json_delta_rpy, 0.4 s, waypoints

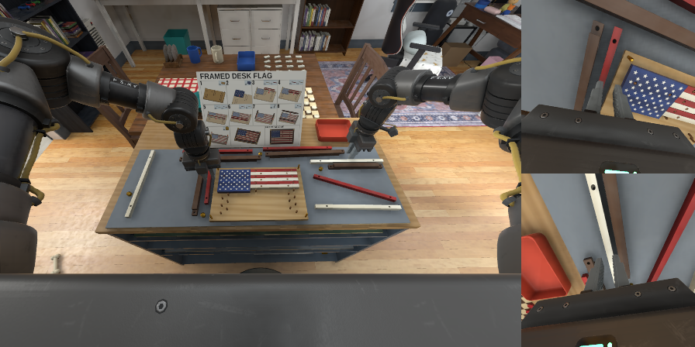R 598 -357 68, 0 0 -100, -100 -1 0, 17. L 492 187 68, 0 0 -100, 12 -99 0, 19. Base. Head 0 56. Camera 121 -1 637, 56 0 -83, 0 -100 0

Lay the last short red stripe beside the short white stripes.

{"right": {"position": {"x": 0.2, "y": 0.1, "z": 0.2}}, "left": {"position": {"x": 1.8, "y": 11.5, "z": 0.6}, "rotation": {"roll": 0.0, "pitch": 0.3, "yaw": -4.2}}}
